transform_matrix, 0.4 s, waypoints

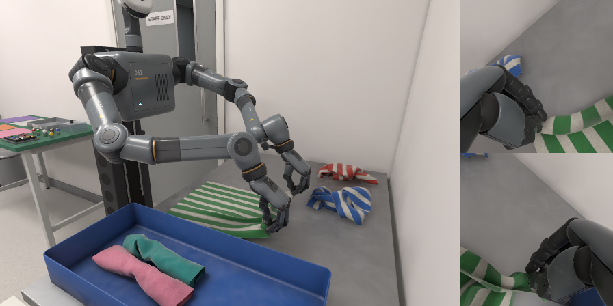R 705 -200 868, -13 0 -99, 99 1 -13, 0, tips 16 45 121, 24 57 124, 6 55 124, -13 51 121. L 705 15 867, -13 0 -99, -99 0 13, 0, tips 17 -50 119, 24 -56 124, 6 -58 125, -13 -52 121. Base. Camera 885 -756 1260, -45 83 -32, 88 48 0
right matrix: -0.006 0.992 -0.128 0.705 1.000 0.006 -0.001 -0.200 0.000 -0.128 -0.992 0.868; gripper: 0.000; thumb: 0.016 0.045 0.121; index: 0.024 0.057 0.124; middle: 0.006 0.055 0.124; ring: -0.013 0.051 0.121
left matrix: -0.003 -0.991 -0.134 0.705 -1.000 0.003 -0.003 0.015 0.003 0.134 -0.991 0.867; gripper: 0.000; thumb: 0.017 -0.050 0.119; index: 0.024 -0.056 0.124; middle: 0.006 -0.058 0.125; ring: -0.013 -0.052 0.121
base: 0.000 0.000 0.000

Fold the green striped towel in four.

right matrix: -0.006 0.999 -0.052 0.717 1.000 0.006 0.005 -0.200 0.006 -0.052 -0.999 0.883; thumb: 0.020 0.062 0.113; index: 0.023 0.043 0.119; middle: 0.006 0.049 0.121
left matrix: 0.005 -0.998 -0.056 0.718 -1.000 -0.005 0.001 0.015 -0.001 0.056 -0.998 0.883; thumb: 0.020 -0.066 0.111; index: 0.023 -0.041 0.118; middle: 0.006 -0.048 0.120; ring: -0.013 -0.053 0.121
